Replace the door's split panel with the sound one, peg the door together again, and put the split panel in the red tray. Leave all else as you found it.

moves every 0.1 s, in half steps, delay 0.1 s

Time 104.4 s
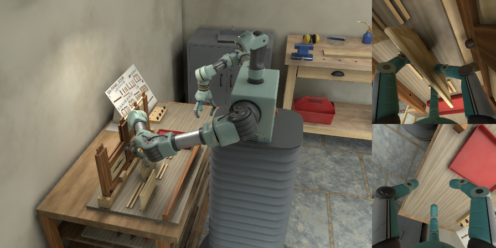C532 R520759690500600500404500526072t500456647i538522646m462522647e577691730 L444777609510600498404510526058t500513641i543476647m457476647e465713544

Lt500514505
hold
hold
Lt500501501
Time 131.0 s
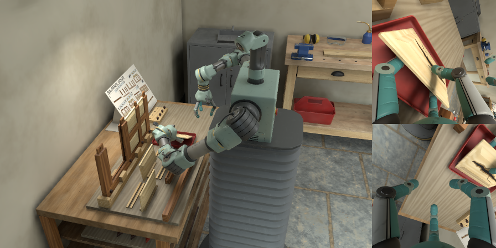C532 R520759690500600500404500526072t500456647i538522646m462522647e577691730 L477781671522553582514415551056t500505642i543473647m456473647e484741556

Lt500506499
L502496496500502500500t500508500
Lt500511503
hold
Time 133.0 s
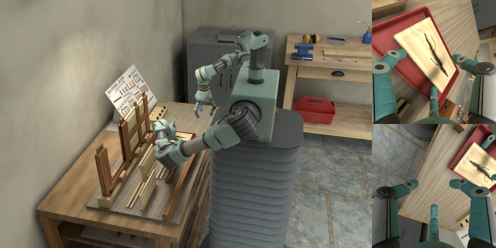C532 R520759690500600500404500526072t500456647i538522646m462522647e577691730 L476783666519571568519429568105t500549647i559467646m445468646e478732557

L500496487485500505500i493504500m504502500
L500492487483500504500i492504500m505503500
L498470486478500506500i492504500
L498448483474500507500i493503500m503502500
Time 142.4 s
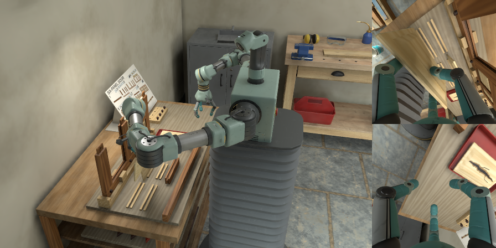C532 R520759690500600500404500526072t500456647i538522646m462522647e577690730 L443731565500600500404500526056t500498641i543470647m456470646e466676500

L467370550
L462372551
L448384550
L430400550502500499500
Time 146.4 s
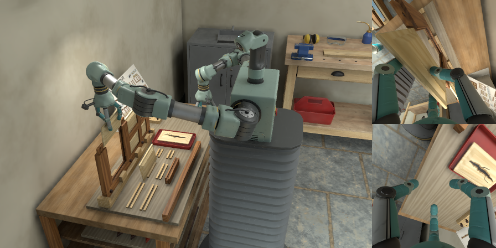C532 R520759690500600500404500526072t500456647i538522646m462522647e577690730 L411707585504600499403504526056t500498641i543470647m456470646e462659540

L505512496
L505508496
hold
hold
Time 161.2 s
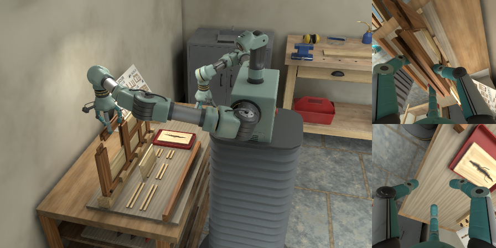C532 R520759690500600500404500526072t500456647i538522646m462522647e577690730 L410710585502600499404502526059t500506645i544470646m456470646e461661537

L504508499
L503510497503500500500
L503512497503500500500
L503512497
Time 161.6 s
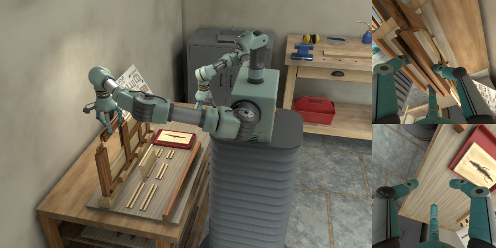C532 R520759690500600500404500526072t500456647i538522646m462522647e577690730 L410712585500600500404500527059t500506645i544470646m456470646e461662536

L503512497503500500500
L505512496
L503512495
L505512496503500500500
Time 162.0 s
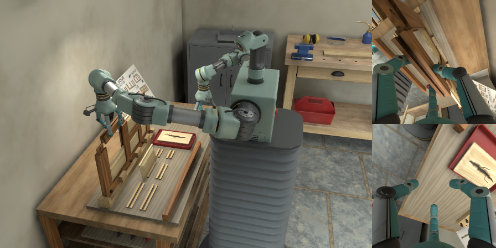C532 R520759690500600500404500526072t500456647i538522646m462522647e577690730 L410715585500600501404500526059t500506645i544470646m456470646e461664535

L503512497
L503512497502500499500
L502510496
L503506495
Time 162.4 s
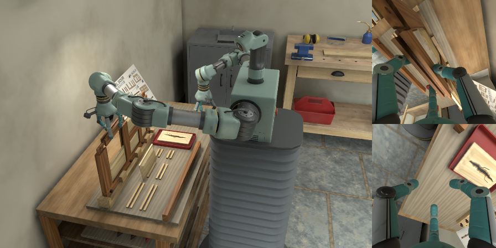C532 R520759690500600500404500526072t500456647i538522646m462522647e577690730 L410717585501600502404500526059t500506645i544470646m456470646e460666534

L503504495498500501500
L503504495496500501500
L503508497
L503510500
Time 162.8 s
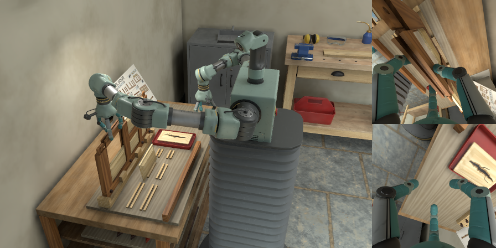C532 R520759690500600500404500526072t500456647i538522646m462522647e577690730 L410719585501600501404500526059t500506645i544470646m456470646e460666534

L503512497
L503512497
L503510497
L503504497
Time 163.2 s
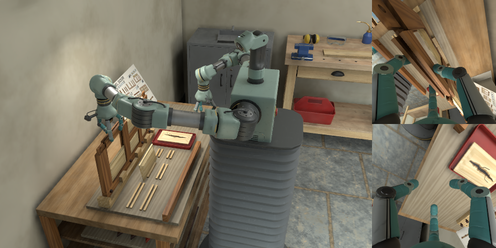C532 R520759690500600500404500526072t500456647i538522646m462522647e577690730 L410721585501600500404501527059t500506645i544470646m456470646e460668535

hold
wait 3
L505498496
hold
hold
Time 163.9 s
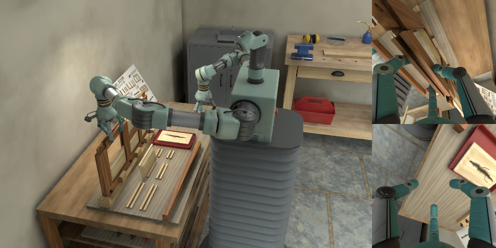C532 R520759690500600500404500526072t500456647i538522646m462522647e577690730 L410722585501600500404500527059t500506645i544470646m456470646e460668534

hold
L503516497
L503534497498500501500e497534505
L503554497e495546504
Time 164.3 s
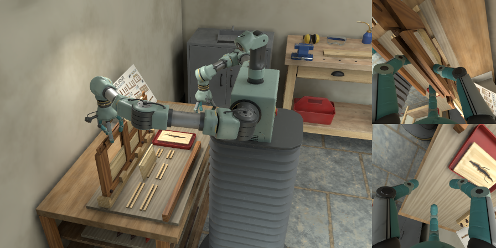C532 R520759690500600500404500526072t500456647i538522646m462522647e577690730 L410724585500600500404500527059t500506645i544470646m456470646e460670534

L503564497
L502572496
L502576496
L505570496
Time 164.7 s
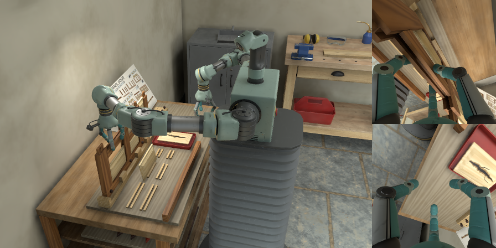C532 R520759690500600500404500526072t500456647i538522646m462522647e577690730 L410736585500600499404500527059t500506645i544470646m456470646e459678534

L503556497
L503542497
L505532496
L505526496
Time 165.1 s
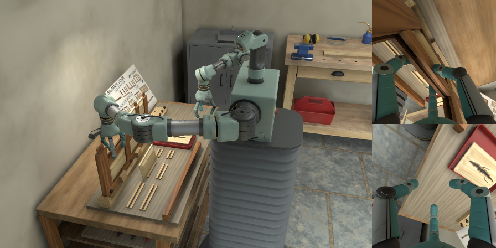C532 R520759690500600500404500526072t500456647i538522646m462522647e577690730 L410745585500600499404500527059t500506645i544470646m456470646e459684533

L505522496
L503514497
hold
hold
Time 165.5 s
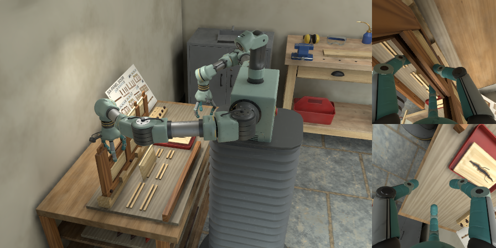C532 R520759690500600500404500526072t500456647i538522646m462522647e577690730 L411748585500600500404500526059t500506645i544470646m456470646e459686533

hold
Lt500506499
hold
Lt500506499
Lt500506498
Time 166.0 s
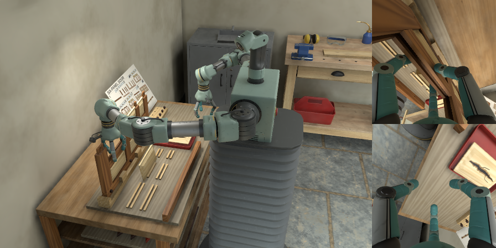C532 R520759690500600500404500526072t500456647i538522646m462522647e577690730 L411748585500600500404500526060t500511644i544473646m456473646e459686533

Lt500506498
Lt500506498
Lt500510501m500501500
hold
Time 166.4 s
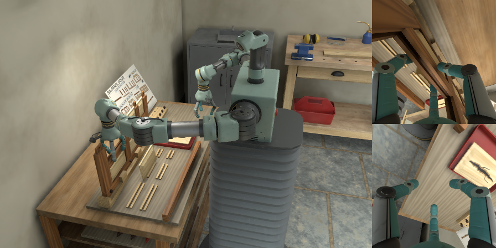C532 R520759690500600500404500526072t500456647i538522646m462522647e577690730 L411748585500600499404500527063t500518642i544474646m457474646e459686533

hold
hold
hold
L507498496t500503501i500501500
L512496495t500499500i500500501m500501500
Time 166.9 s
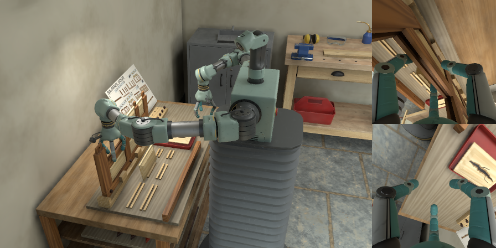C532 R520759690500600500404500526072t500456647i538522646m462522647e577690730 L411748585500600499404500527068t500525643i544474646m457474646e459686533

L513484494t500501500i501499500m499499500
L513466494t500502500i503498500m497498500
L510436494t500505500i504498499m496497500
L509408495t500520502i506497500m494497500
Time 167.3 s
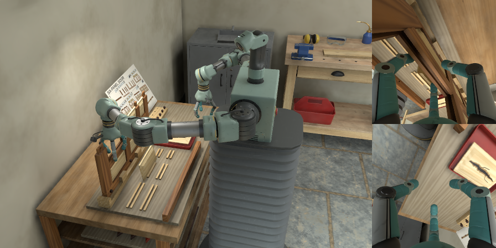C532 R520759690500600500404500526072t500456647i538522646m462522647e577690730 L412745584500600499404500526072t500527644i545473647m455474646e459683531

L507382496t500520502i503499500m497499500
L507368496t500516502i499501500m501501500
L515364495t500508501i496503500m504502500
L528370492i495503500m505503500
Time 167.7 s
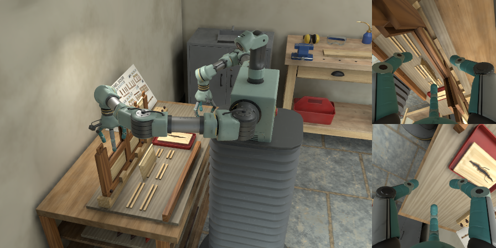C532 R520759690500600500404500526072t500456647i538522646m462522647e577690730 L413726584500600500404500526089t500547646i548472646m452472646e460670531

L563406488
L598448482
L623492483e507516428
L627522494502500499500e503536442
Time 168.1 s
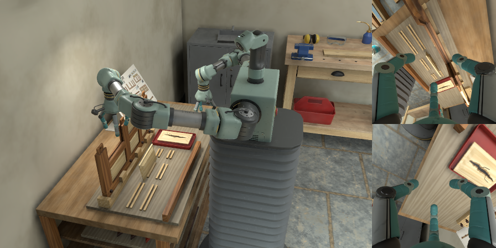C532 R520760690500600500404500526072t500456647i538522646m462522647e577690730 L424712583499600499404500527085t500550646i544475646m456475646e462663521

L608556518
L580582544
L555600564
L540608574
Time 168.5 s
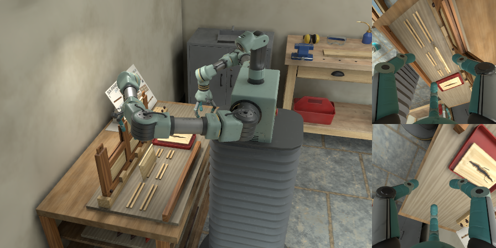C532 R520759690500600500404500526072t500456647i538522646m462522647e577690730 L441721586500600500404500527085t500550646i544475646m456475646e461673520

L533610578
L529610576
L528608569
L524606561
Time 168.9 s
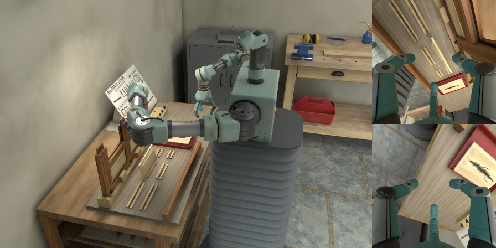C532 R520760690500600500404500526072t500456647i538522646m462522647e577690730 L446740599500600500404500526085t500550646i544475646m456475646e459686531

L518598542
L512586526
L505566512
L503548503
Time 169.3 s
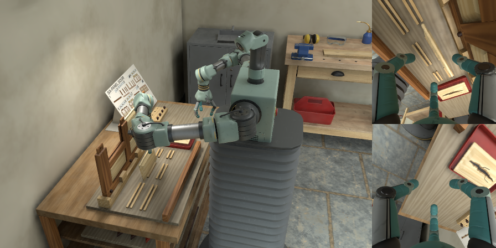C532 R520759690500600500404500526072t500456647i538522646m462522647e577690730 L449757607500600500404500526085t500550646i544475646m456475646e460696537

L502528499
hold
hold
hold
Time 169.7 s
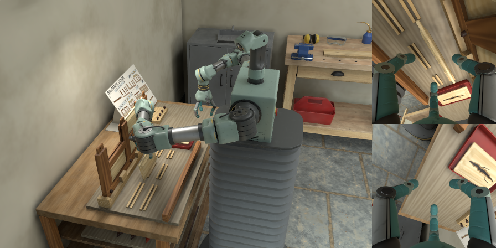C532 R520759690500600500403500526072t500456647i538522646m462522647e577690730 L449762607500600500404500527085t500550646i544475646m456475646e461699538

hold
L490508501
L481520503
L484534503
L494544500501498502500e509540511
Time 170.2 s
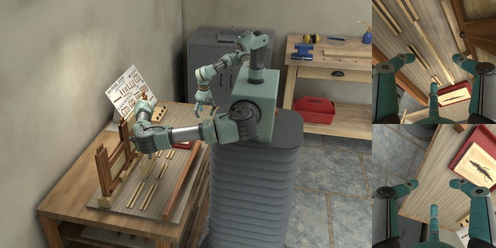C532 R520759690500600500404500526072t500456647i538522646m462522647e577690730 L447764608500600500404500526085t500550646i544475646m456475646e461700539

L506550498e511544504
L512550495
L507542496
L499530498
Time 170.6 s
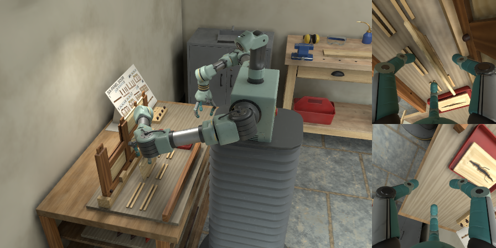C532 R520759690500600500404500526072t500456647i538522646m462522647e577690730 L447773608500600500403500526085t500550646i544475646m456475646e463707539

L494516500
hold
hold
hold
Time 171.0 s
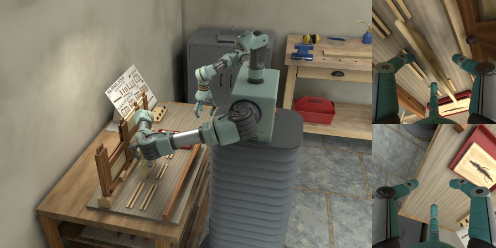C532 R520759690500600500404500526072t500456647i538522646m462522647e577690730 L446776608500600500403500526085t500550646i544475646m456475646e463708540

hold
Lt500488501
Lt500495503
Lt500488500
Lt500486499
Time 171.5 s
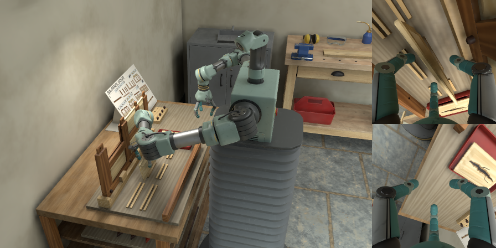C532 R520759690500600500404500526072t500456647i538522646m462522647e577690730 L446776608500600501403499526080t500543648i544475646m456475646e463708540

Lt500485498
Lt500487498
Lt500488498
Lt500488498
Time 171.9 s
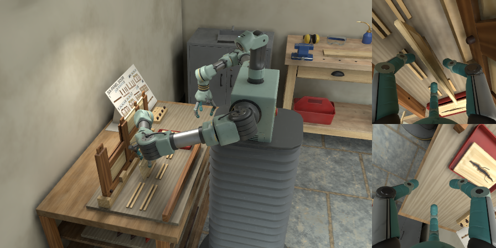C532 R520759690500600500404500526072t500456647i538522646m462522647e577690730 L446776608500600500403500526069t500526646i544475646m456475646e463708540

Lt500489498
Lt500489497
Lt500489497
Lt500489496
